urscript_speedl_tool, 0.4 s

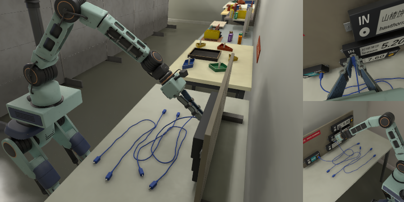R 200 485 790, 69 66 -29, -38 0 -92, 14. Base. Camera 666, 1 48 88, 100 -2 0

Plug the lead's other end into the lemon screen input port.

speedl(in_tool([0.022, -0.001, 0.024, 0.00, 0.00, 0.00]), a=5)
rq_move(241)
set_base([0.000, 0.000, 0.000])
